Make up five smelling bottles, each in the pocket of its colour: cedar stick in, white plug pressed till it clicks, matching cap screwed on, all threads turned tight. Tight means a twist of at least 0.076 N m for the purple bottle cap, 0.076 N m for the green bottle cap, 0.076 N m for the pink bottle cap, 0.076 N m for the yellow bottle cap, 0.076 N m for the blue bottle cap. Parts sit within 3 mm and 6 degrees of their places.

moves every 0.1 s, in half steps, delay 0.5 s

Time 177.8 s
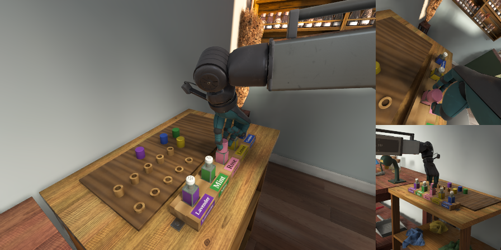C527 R527568355488599491574515566027t509524622i525566623m506566623r492529565l482531556e538511330

R461482538498434501500r500501504l500501505
R446504551498428501500l500500505
R441514555498426501500r500500501l500500502
R443518554500428503500l500500502
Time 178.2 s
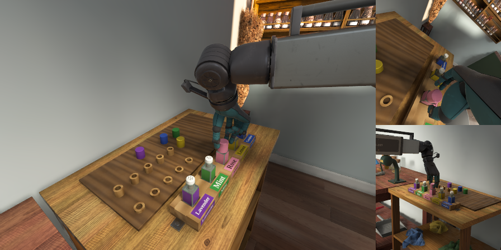C527 R526564356489599489565515575050t514514622i524579623m506579623r491530574l482532564e540508329

R444522553500428503500
R444524553500426503500
R444524553498426501500
R444526553498428501500
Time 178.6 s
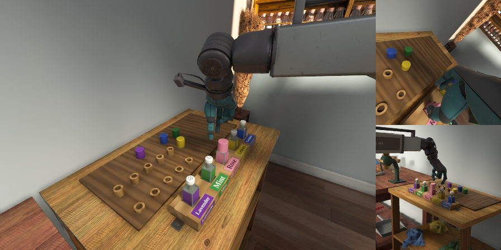C527 R516563365497599484519517597050t515515622i524580623m506580623r491531578l482532570e539507336

R443530551498428501500
R453534541500436503500
R466538532500448503500
R481530518498466501500
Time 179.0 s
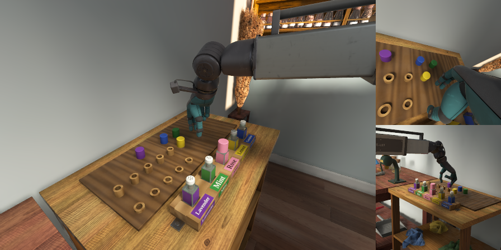C527 R506567374505598483472517594050t515515622i524580623m506580623r491531578l482532570e537510344

R493514507498486501500
R498504501
hold
Ri500503500
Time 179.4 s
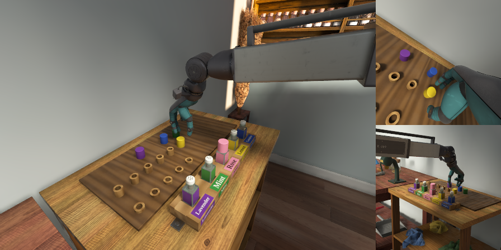C527 R495575384514598488427518566050t515515622i524580623m506580623r491531578l482532570e532517362

R500506500t500503500i500499500m500496500
R499516498500498500500t500504500m500495500
R499522498i500498500m500495500
R499524498i500499500m500495500
R500520500i500498500m500495500
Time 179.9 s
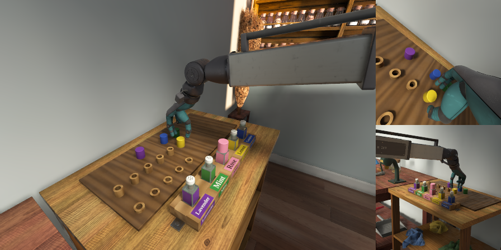C527 R494576385514598488423518562050t515515622i524580623m506580623r491531578l482532570e532519364

R501516502t500501500m500495500
Rt500503500m500495500
R498504501t500504500i500497500m500495500
Rt500504500i500494500m500495500
